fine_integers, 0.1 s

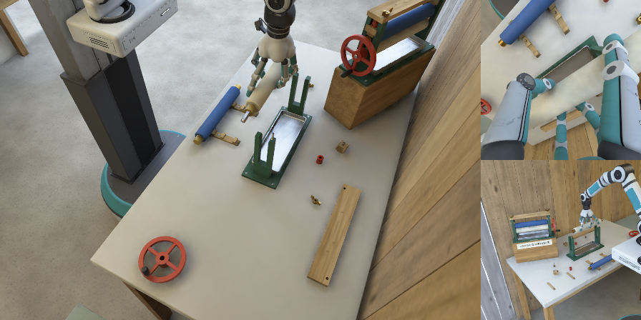R 624 17 280, 0 0 -100, 100 0 0, 42, tips 0 -30 146, 98 -33 141, 16 24 146, -16 24 146, -93 -32 143. Base. Camera 890 -725 928, -27 53 -80, 89 45 0
62367,1713,28045,-22165,-22228,33,4195,0,-2961,14605,9815,-3312,14064,1601,2375,14589,-1602,2377,14643,-9310,-3199,14260,0,0,0

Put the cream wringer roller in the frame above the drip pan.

66934,1253,27029,-22173,-22231,49,2694,0,-359,13131,9528,-3090,14265,596,288,13394,-595,91,13352,-8852,-2896,14514,0,6,-1
